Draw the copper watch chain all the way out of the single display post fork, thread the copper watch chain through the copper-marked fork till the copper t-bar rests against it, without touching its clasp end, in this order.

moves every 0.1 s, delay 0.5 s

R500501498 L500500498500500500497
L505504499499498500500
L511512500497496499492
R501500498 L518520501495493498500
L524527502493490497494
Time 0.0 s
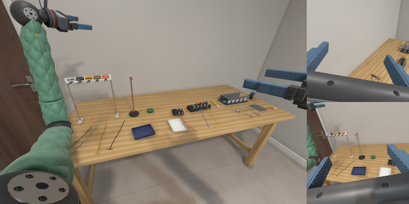C529 R565525324446507584584495554110e653629251 L412489436557507582576534444110e381608366

L529532503491487497500e507515497
L533538504490486497494e509515498
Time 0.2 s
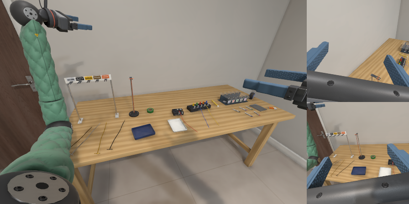C529 R565525324446507584584495554110e653629251 L412489436557507582576533444110e381608366

L534540505490485497500e507513498
L533541505490485497494e507509499
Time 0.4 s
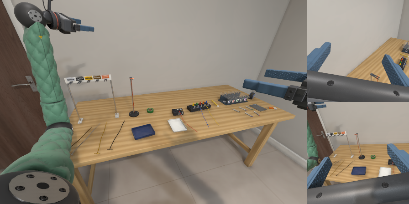C529 R565525324446507584584495554110e653629251 L415492437554509584579531446102e381610366

L532542505489485497500
L532541505489486497494e503502501
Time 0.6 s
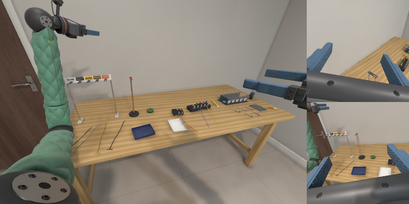C529 R565525324446507584584495554110e653629251 L421498438547513587583526452096e382613365

L532542507489485496500e484488496
L531542508489485496494e466471493
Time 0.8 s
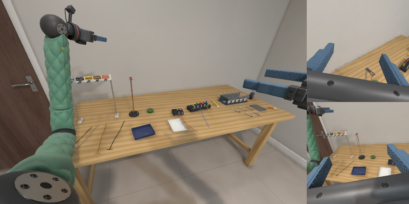C529 R565525324446507584584495554110e653629251 L428507439537519591589521459090e384617364

L529543508489486497500e462459495
L528544509489486497494e470456500
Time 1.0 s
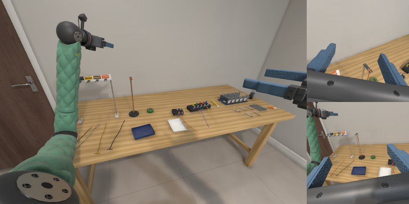C529 R565525324446507584584495554110e653629251 L436518441525527593594515471084e386621363

L526545513489485497500e481455506
L524545515489485496495e496463512
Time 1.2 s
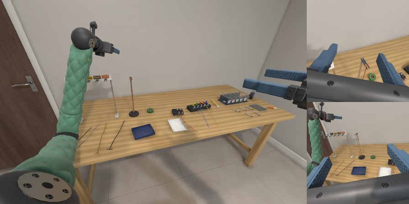C529 R565525324446507584584495554110e653629251 L442525442518532593597511477078e386621363

L519542517490487496500e507475515
L513537517491489497497e512484515
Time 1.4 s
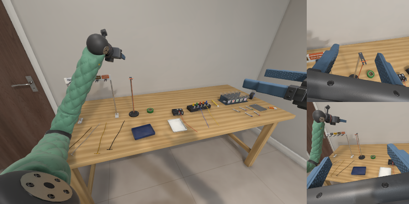C529 R565525324446507584584495554110e653629251 L448534444508539592599507488072e379616361

L506530516492491498500e512488513
L502523514494492498500e509490510
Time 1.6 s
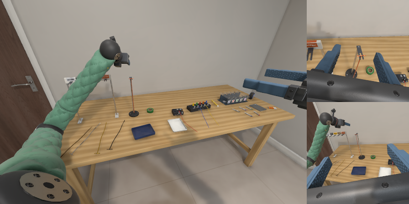C529 R565525324446507584584495554110e653629251 L455544447499546589600504499066e372607361

L500516510496494498500e508492508
L499509506497497499500e506496506
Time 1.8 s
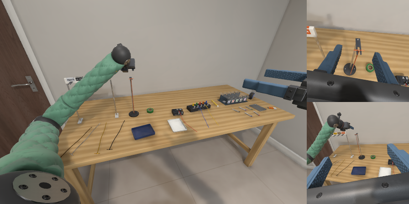C529 R565525325446507584584495554110e653629251 L459554451491553584599502510061e370599362

L499504503498498499500e506498505
hold
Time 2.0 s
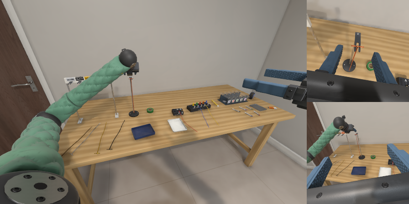C529 R565525324446507584584495554110e653629251 L461561455485559580598501518058e371594365

L500501499500500500500
hold
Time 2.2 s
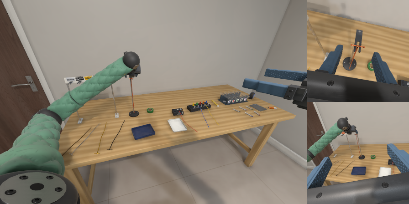C529 R565525324446507584584495554110e653629251 L461566458481562576597501524058e372592366

hold
hold
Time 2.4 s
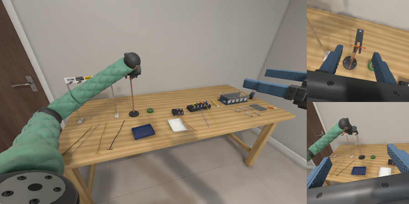C529 R565525324446507584584495554110e653628251 L461567459480563575597500526058e372590367

L501499498
L500499497
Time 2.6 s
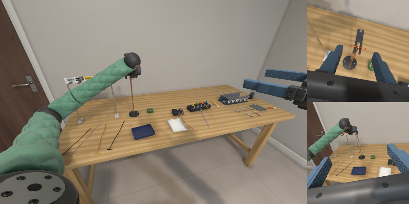C529 R565525324446507584584495554110e653629251 L461568460480564574596500526058e372590367

L500499497
hold
L500500498
hold
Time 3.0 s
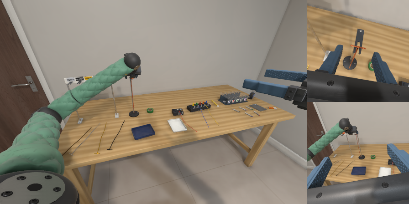C529 R565525324446507584584495554110e653629251 L461568460480564574597500526058e372590367

L500501499501500500496
L499505504
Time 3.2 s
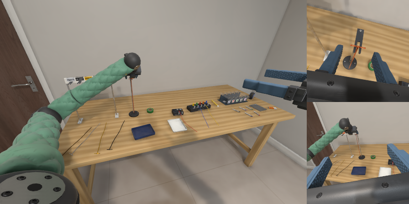C529 R565525324446507584584495554110e653629251 L461568459480564574597500526058e372590367

L498509510500500500491
L497512513
L497512512
L497509508
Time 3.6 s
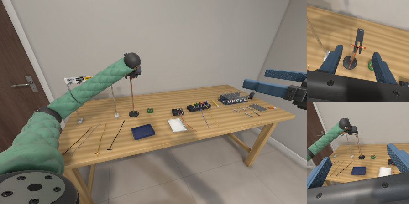C529 R565525324446507584584495554110e653629251 L461568459480564574597500526058e372590367

L499505504
L499502501
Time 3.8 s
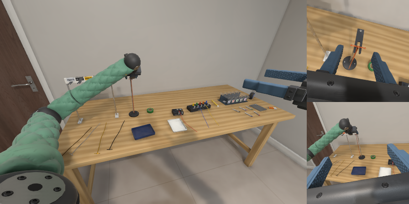C529 R565525324446507584584495554110e653629251 L461569460480563575597500526054e372590366

L500500500
L500499499
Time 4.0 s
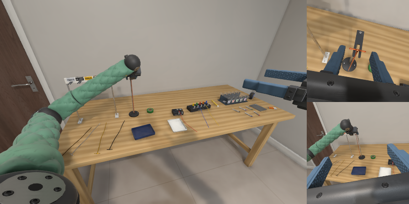C529 R565525324446507584584495554110e653629251 L460571464480564574597500526049e372591366

L500499498500500500460
L500500498500500500460
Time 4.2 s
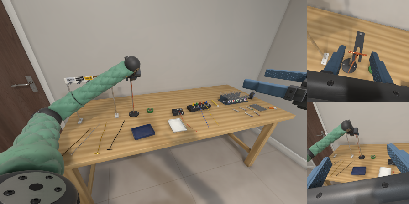C529 R565525324446507584584495554110e653629251 L460574466480564574597500526049e372591366

L500500498501500500460
L500500498501500500462
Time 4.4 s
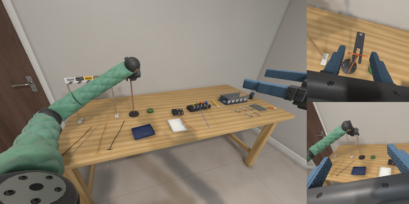C529 R565525324446507584584495554110e653629251 L460574467480564574597500526049e372591366

hold
hold
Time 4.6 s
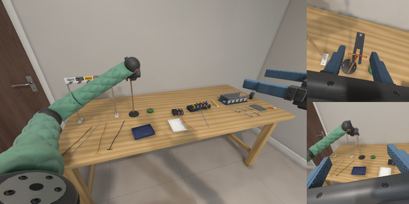C529 R565525324446507584584495554110e653629251 L460574467480564574597500526049e372591366

hold
hold
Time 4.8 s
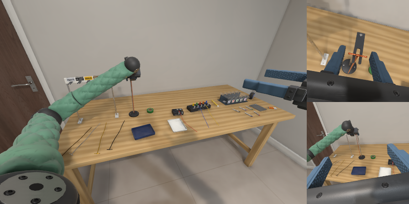C529 R565525324446507584584495554110e653629251 L459574467480564574597500526038e372591366

hold
hold
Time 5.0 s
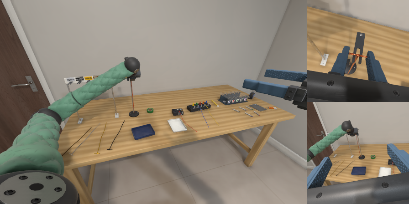C529 R565525324446507584584495554110e653629251 L459574467480563575597500526034e371591366

L501494497
L502488494
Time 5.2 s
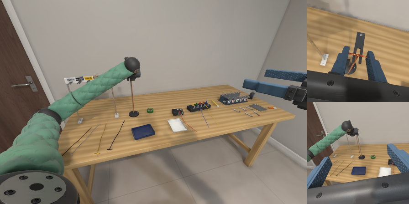C529 R565525324446507584584495554110e653629251 L459574467480563575597500526034e371591366

L502486491
L503488488
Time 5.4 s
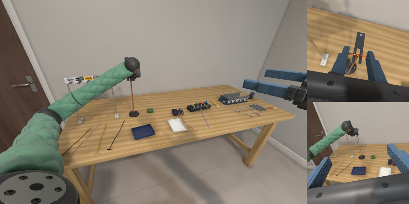C529 R565525324446507584584495554110e653629251 L459574467480563575597500526034e371591366

L503492487e504497504
L502495487e500493502
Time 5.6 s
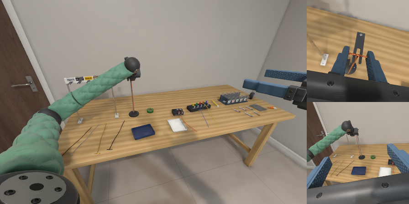C529 R565525324446507584584495554110e653629251 L459574467480563575597500526034e371591366

L494496487e490487496
L484498485e481483489
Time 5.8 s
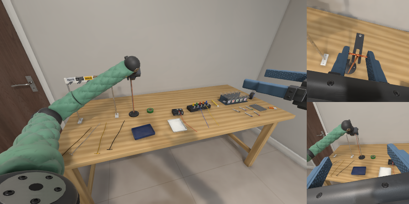C529 R565525324446507584584495554110e653629251 L460572466480563575597500526034e372591366

L472500484499500499500
L464500483
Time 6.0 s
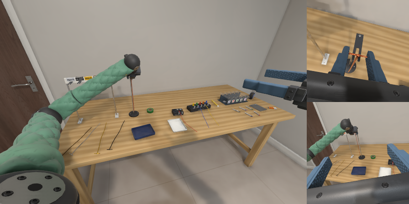C529 R565525324446507584584495554110e653629251 L460569464480563575597500526034e372590367

L460500484
L460500486
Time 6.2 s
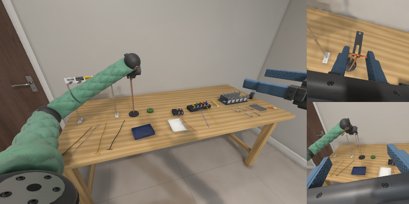C529 R565525324446507584584495554110e653629251 L461568461480563575597500526034e371588367

L459500489
L461500492499501500500
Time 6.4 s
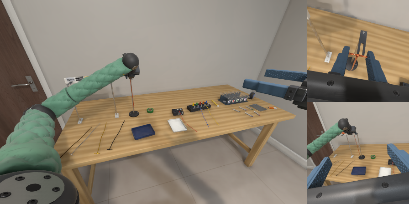C529 R565525324446507584584495554110e653629251 L458568458480563575597500526034e366584363

R501501499 L462499493e479452466
L467499494e485462471
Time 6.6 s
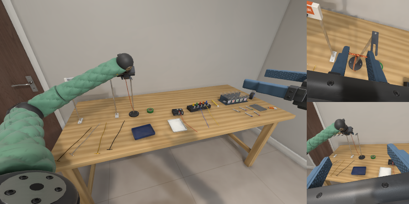C529 R565525324446507584584495554110e653629251 L450568455480564575596500526034e357577357

L473500495
L479501496
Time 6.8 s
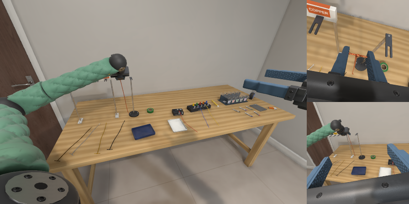C529 R565525324446507584584495554110e654629251 L441568453480564575596500526034e348566348

L485500496
L490499497
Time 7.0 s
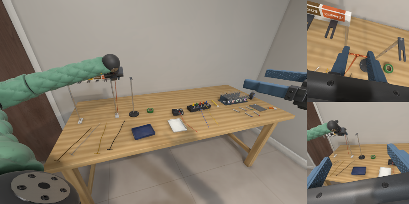C529 R565525324446507584584495554110e654629251 L431568451480564574597500526034e339547335

hold
L499500498
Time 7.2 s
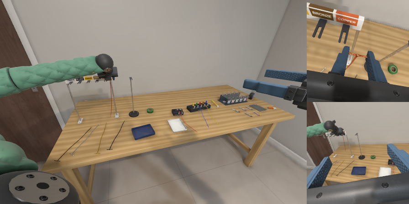C529 R565525325446507584584495554110e654629251 L426568451481564574597500526034e337542332

hold
hold
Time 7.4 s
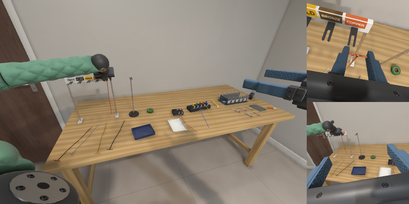C529 R565525325446507584584495554110e653629251 L421568450480564574597500526034e336536327

hold
hold
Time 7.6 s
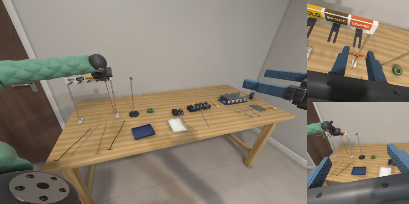C529 R565525325446507584584495554110e654629251 L419568450481564574597500526034e335534325

L501499498
L502499498
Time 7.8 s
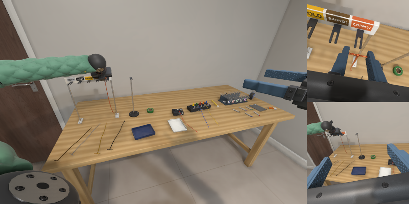C529 R565525325446507584584495554110e654629251 L418568450481564574597500525034e335534325

hold
hold
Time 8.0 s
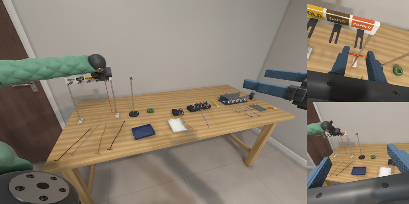C529 R565525325446507584584495554110e654629251 L418568450481564574597500525034e335534324

hold
hold
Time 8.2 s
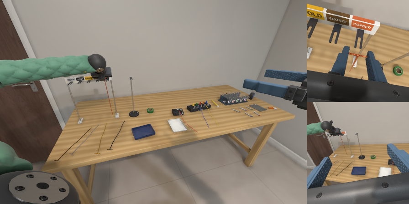C529 R565525325446507584584495554110e654629251 L418568450481564574597500525034e335534324

hold
L499500500
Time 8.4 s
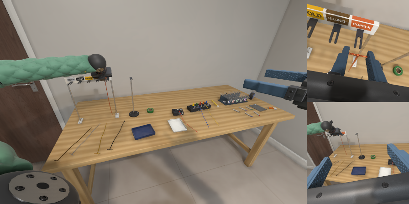C529 R565525325446507584584495554110e654629251 L419568450481564574597500525034e335534325

L498501503500499500500
L497501505
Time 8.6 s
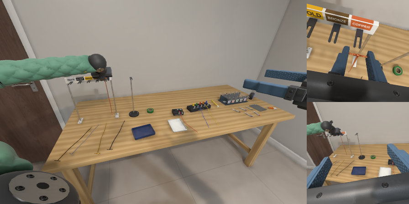C529 R565525325446507584584495554110e654629251 L419568450481564574597500525034e335534325

L497501507
L497501508
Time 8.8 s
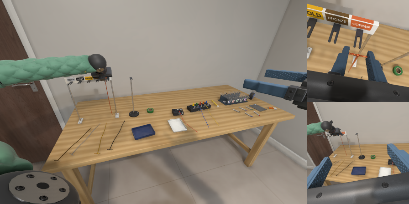C529 R565525325446507584584495554110e654629251 L419568450481564574597500525034e335534325

L497502507
L498503507
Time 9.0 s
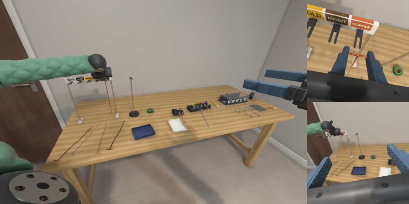C529 R565525325446507584584495554110e654629251 L419568450481564574597500525034e335534325

L498505507
L497506508
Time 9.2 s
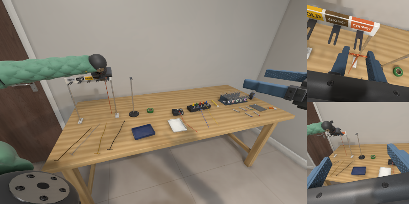C529 R565525325446507584584495554110e654629251 L418568451480565574597500526034e335535326

L497507508
L498507506
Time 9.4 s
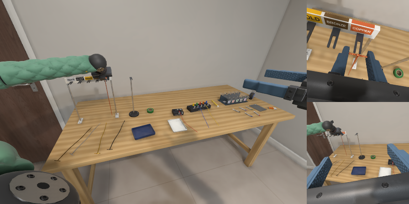C529 R565525325446507584584495554110e654629251 L417569454480565574596500526034e335536327

L499507503
L500505501
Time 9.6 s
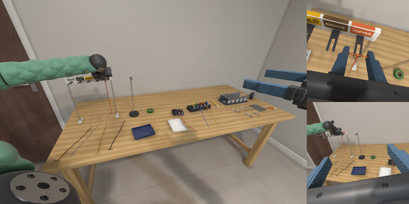C529 R565525325446507584584495554110e654629251 L417569455480565574596500526034e336537328

L500503499
hold
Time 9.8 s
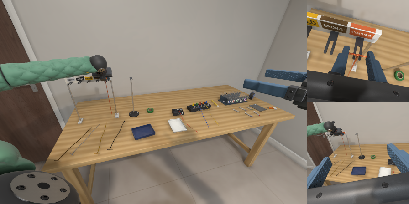C529 R565525325446507584584495554110e654629251 L416571457480565574596500526034e336538329

hold
hold
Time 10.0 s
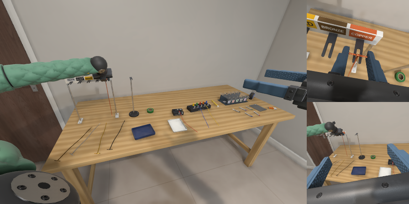C529 R565525325446507584584495554110e654629251 L416573459480564574596500526034e336539329

hold
hold
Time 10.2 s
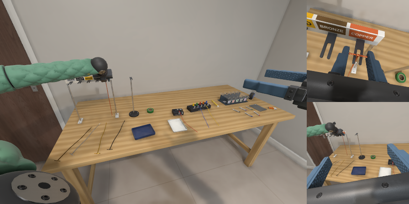C529 R565525324446507584584495554110e654629251 L416574460480564574596500526034e337540330

hold
L500501498500500500515
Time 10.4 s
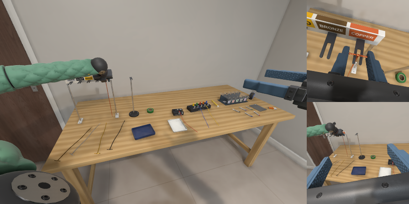C529 R565525324446507584584495554110e654629251 L415574460480564574596500526034e337539330

hold
hold
